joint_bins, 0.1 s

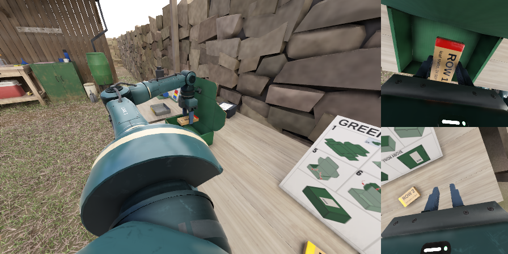R joints 90 45 -71 129 80 -102 80, 404 -149 948, 37 0 -93, 1 -100 0, 27. L joints 79 111 -74 88 94 -96 -10, 227 657 900, 0 0 -100, 22 -98 0, 54. Torso joints 278. Base. Head 72 32. Camera 57 85 1228, 26 80 -54, 95 -31 0

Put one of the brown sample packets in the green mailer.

128 128 128 128 128 128 128 62 127 128 120 127 129 138 126 118 128 128 128 128 128 128
